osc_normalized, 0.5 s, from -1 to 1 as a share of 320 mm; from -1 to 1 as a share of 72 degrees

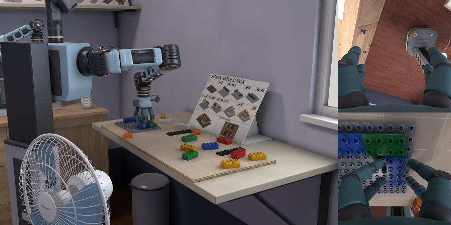R 412 -181 44, -1 -1 -100, -40 -92 1, 40, tips 19 -26 130, 19 30 131, -19 29 131, -19 -26 130. L 287 420 299, 0 0 -100, 0 -100 0, 112, tips 19 66 131, 19 -66 131, -19 -66 131, -19 66 131. Base. Camera -1062 -1314 510, 81 54 -22, 55 -83 -1

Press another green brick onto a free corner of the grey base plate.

[-0.007, -0.351, 0.122, -0.055, -0.144, 0.013, 0.07, 0.000, -0.001, 0.001, 0.000, -0.007, 0.000, 0.000, -0.006, 0.000, 0.000, -0.001, 0.002, -0.002, 0.000, 0.001, 0.000, 0.000, 0.000, -1.00, 0.000, 0.000, 0.000, 0.000, 0.000, 0.000, 0.000, 0.000, 0.000, 0.000, 0.000, 0.000, 0.000, 0.000, 0.000]
